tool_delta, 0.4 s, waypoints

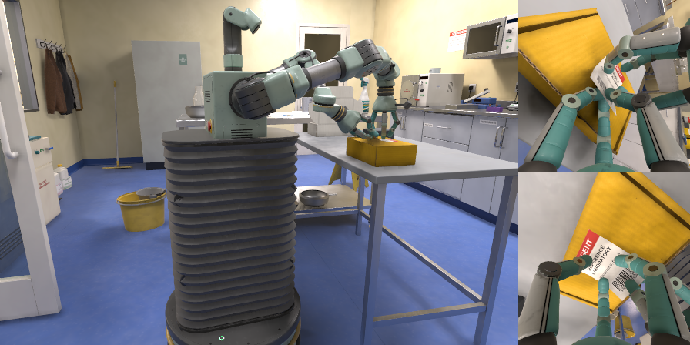R 496 167 1248, 4 100 1, -98 4 -18, 39, tips 0 -28 146, 24 14 147, -24 14 147. L 438 172 1237, 82 55 17, 54 -84 11, 0, tips 0 10 146, 6 -2 146, -5 -3 146. Base. Camera 1071, 0 25 97, 100 1 0

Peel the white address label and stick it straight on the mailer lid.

R500503516500500500501t500500500i500500500m500500500 L500500500500500500500t500491495i488506492m512506492 B500500500
